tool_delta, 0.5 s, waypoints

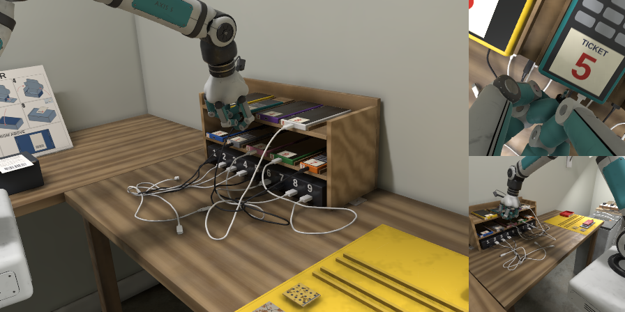R -28 315 1074, 7 95 29, 21 27 -94, 8, tips 0 -4 133, -21 7 90, 10 15 131, 14 1 115, 9 -9 115. Base. Camera 459, -2 34 94, 100 7 0

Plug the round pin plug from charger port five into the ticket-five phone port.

R503497498500500500492t500504496i501500504m498497498r499493494l503506494 B500500500
